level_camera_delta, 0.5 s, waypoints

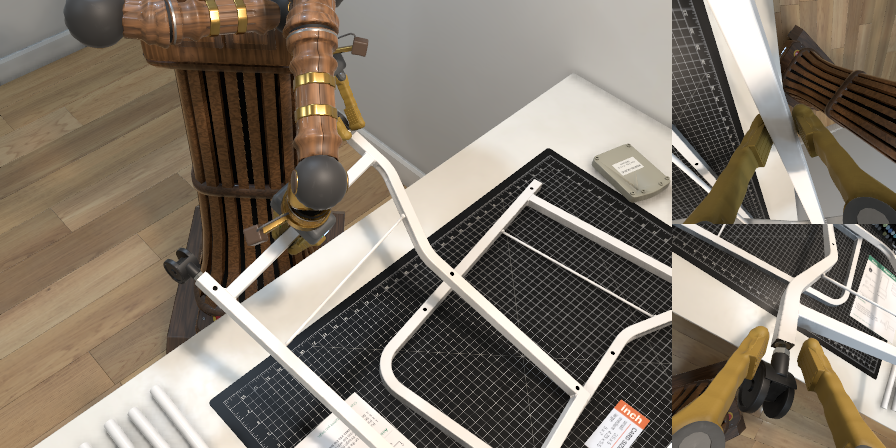R 33 865 953, 45 76 -46, -52 -19 -83, 30. L -60 902 741, -23 92 32, -73 -38 57, 18. Camera 1878, 1 76 65, 100 -1 0

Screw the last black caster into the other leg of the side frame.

R502501505467483523499 L500498501500501500482
